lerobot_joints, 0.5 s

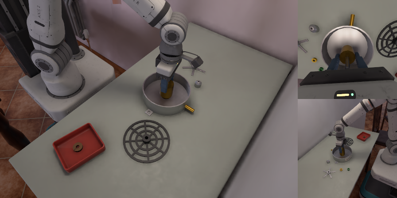R joints -28 13 115 0 52 -166, 450 208 72, 0 0 -100, 26 -97 0, 48. Torso joints 363. Camera 719 -205 604, -40 47 -79, 75 66 1
{"j1.pos": -28.2, "j2.pos": 13.1, "j3.pos": 115.0, "j4.pos": -0.3, "j5.pos": 51.9, "j6.pos": -166.4, "grip.pos": 44, "t1.pos": 363.0}

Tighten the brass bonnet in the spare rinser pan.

{"j1.pos": -28.2, "j2.pos": 13.1, "j3.pos": 115.1, "j4.pos": -0.4, "j5.pos": 51.7, "j6.pos": -137.6, "grip.pos": 35, "t1.pos": 363.0}
